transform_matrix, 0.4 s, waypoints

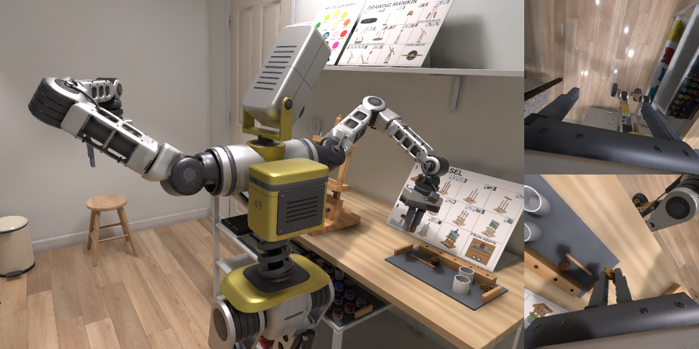R -102 -461 135, 12 20 -97, 46 86 23, 13. L 382 315 329, 0 0 -100, 0 -100 0, 110. Base. Camera -727 494 612, 81 -51 -29, -53 -85 3
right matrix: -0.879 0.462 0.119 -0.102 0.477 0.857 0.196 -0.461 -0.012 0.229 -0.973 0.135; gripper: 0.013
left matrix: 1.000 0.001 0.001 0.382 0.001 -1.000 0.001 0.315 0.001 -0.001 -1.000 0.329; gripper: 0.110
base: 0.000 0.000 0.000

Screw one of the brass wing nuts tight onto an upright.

right matrix: -0.985 0.009 0.174 0.013 0.083 0.903 0.421 -0.424 -0.154 0.429 -0.890 0.226; gripper: 0.000
left matrix: 1.000 0.001 0.001 0.382 0.001 -1.000 0.000 0.315 0.001 0.000 -1.000 0.329
